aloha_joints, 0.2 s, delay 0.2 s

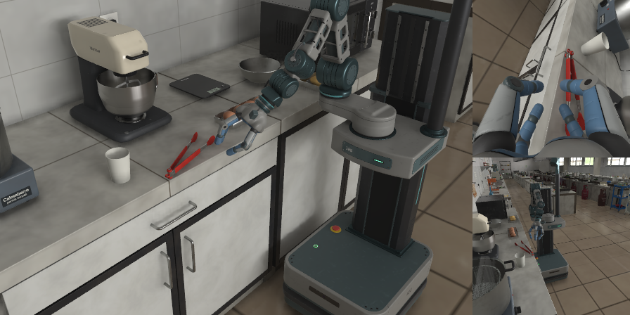R joints 92 -96 13 132 22 -6 105, 506 -265 243, 64 -34 -69, -35 -93 13, 49, tips 0 -32 157, 35 0 158, 0 36 158, -35 0 158. Torso joints 518. Camera 1491 689 1024, -63 -58 -52, -68 74 0
[1.614, -1.672, 0.225, 2.303, 0.385, -0.113, 1.834, 0.31, 0.000, -0.032, 0.157, 0.035, 0.000, 0.158, 0.000, 0.036, 0.158, -0.035, 0.000, 0.158, 0.518]

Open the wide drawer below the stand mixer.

[1.278, -1.683, 0.603, 1.979, 0.779, 0.150, 2.136, 0.25, 0.000, -0.030, 0.156, 0.031, 0.000, 0.157, 0.000, 0.031, 0.157, -0.031, 0.000, 0.157, 0.518]
